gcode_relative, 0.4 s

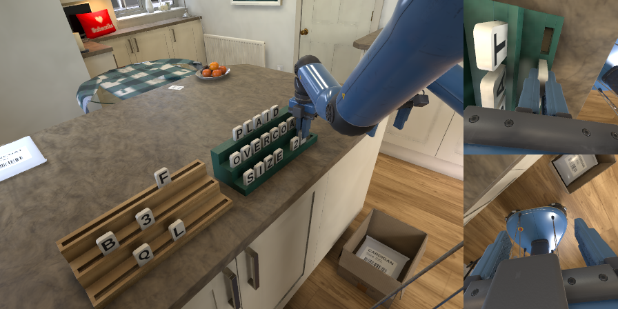R 446 -120 115, 4 1 -100, 0 -100 -1, 94. L 599 66 65, 0 0 -100, -90 -44 0, 11. Base. Camera -85 509 549, 79 -21 -57, -31 -95 -8

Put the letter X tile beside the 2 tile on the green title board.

T2 G91 G1 X-0.2 Y-0.2 Z-11.3 A0.0 B0.0 C0.0 S0.0
